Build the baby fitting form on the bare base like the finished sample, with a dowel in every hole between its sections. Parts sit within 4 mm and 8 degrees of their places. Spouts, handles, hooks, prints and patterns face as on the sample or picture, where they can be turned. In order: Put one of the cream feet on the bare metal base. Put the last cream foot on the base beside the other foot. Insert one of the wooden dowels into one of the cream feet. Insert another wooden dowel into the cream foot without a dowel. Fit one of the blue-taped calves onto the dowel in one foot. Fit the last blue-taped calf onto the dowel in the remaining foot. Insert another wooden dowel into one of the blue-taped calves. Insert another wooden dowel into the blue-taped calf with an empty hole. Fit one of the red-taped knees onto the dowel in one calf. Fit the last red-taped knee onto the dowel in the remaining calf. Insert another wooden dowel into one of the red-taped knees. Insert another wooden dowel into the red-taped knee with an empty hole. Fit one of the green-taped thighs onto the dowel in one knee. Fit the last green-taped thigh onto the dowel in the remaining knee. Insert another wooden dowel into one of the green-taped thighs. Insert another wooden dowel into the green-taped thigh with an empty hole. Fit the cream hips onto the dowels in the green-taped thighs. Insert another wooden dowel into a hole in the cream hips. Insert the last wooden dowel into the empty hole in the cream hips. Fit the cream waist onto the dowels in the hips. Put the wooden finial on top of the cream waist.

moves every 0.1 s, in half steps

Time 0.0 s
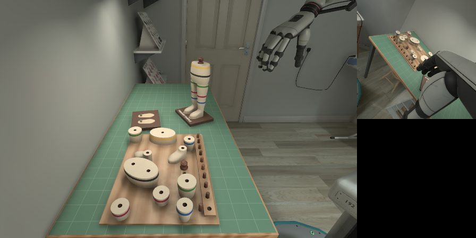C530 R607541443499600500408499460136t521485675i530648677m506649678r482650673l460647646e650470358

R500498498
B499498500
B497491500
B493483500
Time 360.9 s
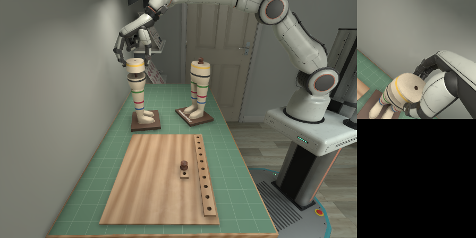C530 R452544463497600499402497483072t522519677i534613678m509613678r486561579l469559572e587492456

hold
R502498500
Rt500524497
R502500500
R502504500
R502508500
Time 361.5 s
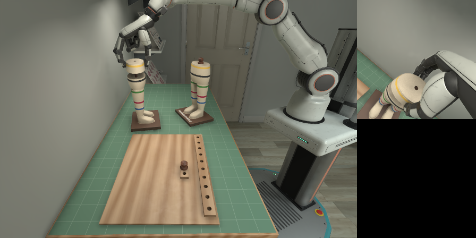C530 R452545463497600499402497483072t521519677i534613678m509613678r486561579l469559572e587493456

R502508500
R502506500
R502506500
hold
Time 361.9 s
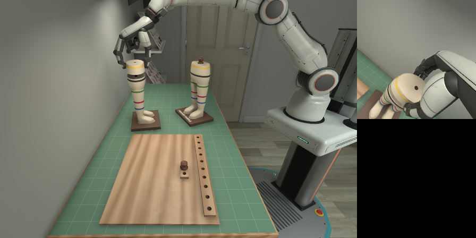C530 R452546463497600499402497483072t521519677i534613678m509613678r486561579l469559572e587493456

hold
hold
R504502500
R504508500
R504512500
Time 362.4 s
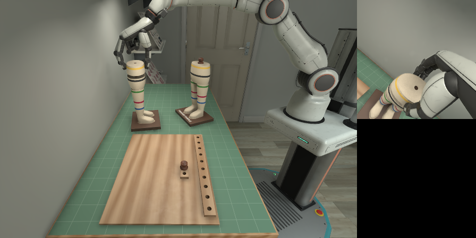C530 R452547463497600499402497483072t521519677i534613678m509613678r486561579l469559572e587492456

R502512500
R502510500
R504510500
R504514500
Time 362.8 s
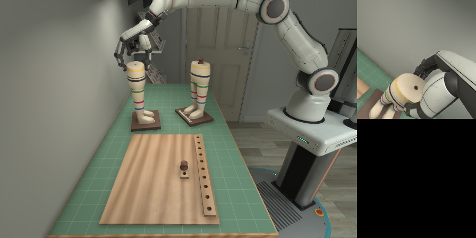C530 R452549463497600499402497483072t521519677i534613678m509613678r486561579l469559572e588492456

R504518500
R504522500
R504526502
R500498500500500500500
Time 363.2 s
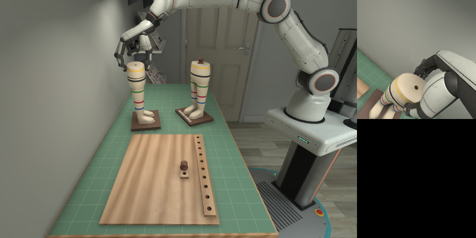C530 R452549463496600500402496483072t521519677i534613678m509613677r486561579l469559572e588491456

R500498502500500498500
hold
hold
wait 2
R502496500
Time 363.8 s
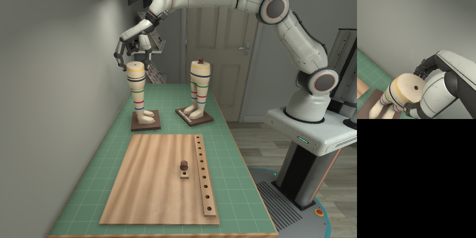C530 R452549463497600500402497483072t521519677i534613678m509613678r486561579l469559572e588492456

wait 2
R504498500
Rt501520497i499490499m500491498
Rt500508499i500496499m500496499
R502500500t500499500i500501500m500501500
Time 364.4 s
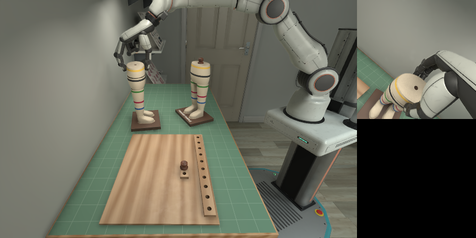C530 R452549463497600500402497483074t521518677i534614678m509613677r486561579l469559572e588492456

Rt500499500
R502498500t500499500i500502500m500502500
R502496500t500499500i500502500m500502500
R502494500t500496500i500505500m500505500r500500501l500500501
R504488500t500492500i500507500m500507500r501499502l499499502
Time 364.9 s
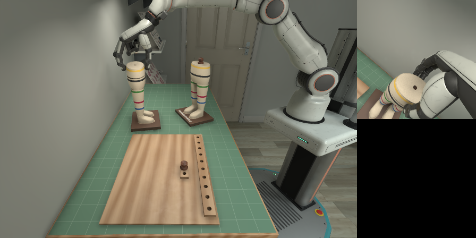C530 R452548463497600500402497483082t521515677i534618678m509618678r486561580l468559573e587492456

R504482498t500494500r501497509l500497508
R502466498r500498506l500498505
R502452498l502498507
R504454500r500498505l502499506
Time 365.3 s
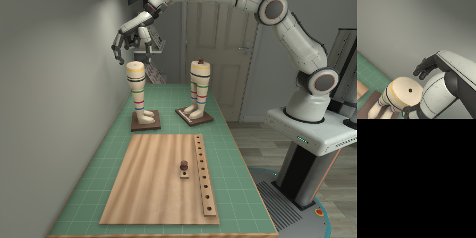C530 R452540463496600500402496483091t521510677i534622678m509622677r486558587l469556580e587493456

R504466500
R502482500r500498504
Rr499500503
hold
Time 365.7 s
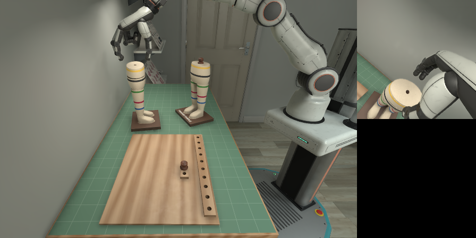C530 R452537463497600500402497483091t521510677i534623678m509622677r486556593l470556584e586494457

Rr500501502
Rt500502500i500498500m500499500r500501501
Rt500508500i500492500m500493500
Rt500512500i500488500m500488500
Rt500512500i500488500m500488500
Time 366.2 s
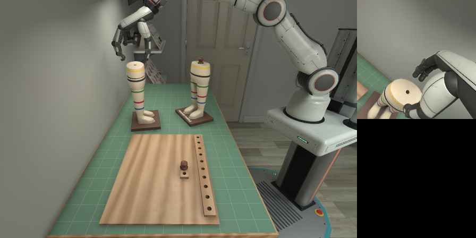C530 R452537463497600500402497483073t521519677i534613678m509613678r486557594l470556584e586494457

Rt500511500i500488500m500488500
Rt500509500i500488500m500488500
Rt500509500i500488500m500489500
Rt500509500i500488500m500489500
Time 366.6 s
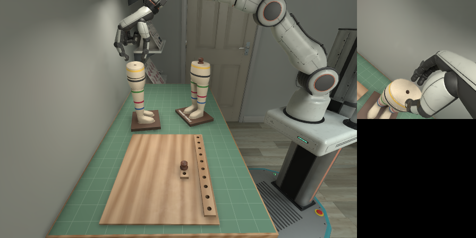C530 R452537463497600500402497483047t522530677i534598678m509599678r486557594l470556584e586494457

Rt500510500i500489500m500489500
Rt500510500i499495500m500495500
Rt500509500i499497500m500496500
Rt500503499i499496499m500498499r500500499
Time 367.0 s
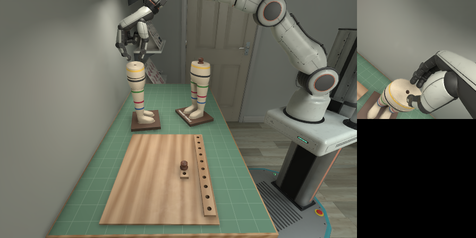C530 R452537463497600500402497483027t522542677i533590678m509591678r486557594l470556584e586494457

Rt499500500i500499500m500499500r500501500
Rt500502500i500499500m500499500r500501500
Rt501511498i500497499m500496499r500501497l500500498
Rt500502500i500501500m500499500r500499500l500500501
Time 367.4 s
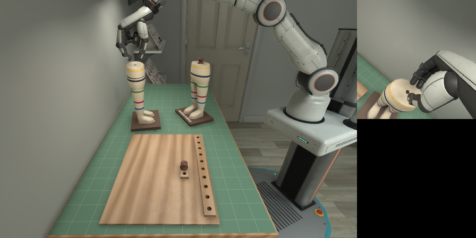C530 R452537463497600500402497483018t522548676i533587677m509587677r486558592l470556583e586494457

Rr500499501l500500501
Rm500502501
R502500498
hold
